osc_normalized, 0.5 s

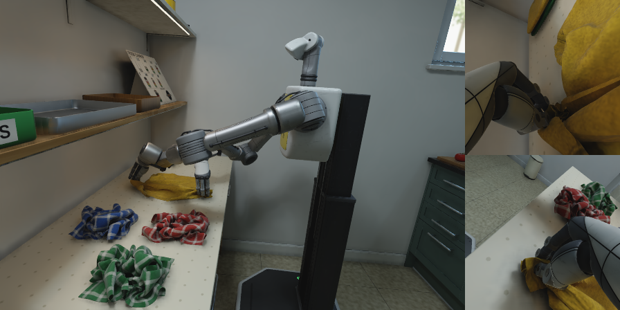R 453 5 824, -8 -1 -100, -15 99 0, 0, tips 19 52 131, 27 63 137, 6 63 134, -11 56 132. L 812 -36 834, 50 5 -87, -29 95 -11, 0, tips 17 -43 135, 25 -58 136, 7 -59 137, -11 -52 132. Base. Camera 250 1104 1313, 8 -96 -26, -99 -10 7

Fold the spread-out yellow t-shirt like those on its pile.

[0.001, -0.002, -0.008, -0.003, -0.008, -0.005, 1.00, -0.018, -0.113, 0.057, 0.016, 0.089, 0.037, 0.003, 0.059, 0.017, 0.000, 0.042, 0.000, -0.001, -0.001, -0.004, -0.002, 0.005, 0.000, 1.00, 0.000, 0.000, 0.000, 0.000, 0.000, 0.000, 0.000, 0.000, 0.000, 0.000, 0.000, 0.000, 0.000, 0.000, 0.000]
